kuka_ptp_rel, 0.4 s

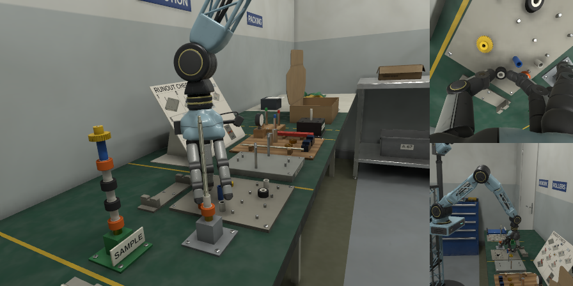R joints 14 46 27 108 -32 35 -113, 676 87 809, -4 3 -100, -83 56 5, 21, tips 0 -24 175, 30 115 165, 0 20 177, -30 114 165. Torso joints 491. Camera 184 495 1079, 71 -64 -27, -68 -73 -7

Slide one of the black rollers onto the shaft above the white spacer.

PTP_REL {A1 5.70, A2 -6.50, A3 8.18, A4 -0.53, A5 2.11, A6 9.46, A7 -12.26}
GRIP(6.6)
SET_index({index_x 0.0, index_y -8.3, index_z 4.9})
SET_ring({ring_x 0.0, ring_y -10.0, ring_z 5.7})
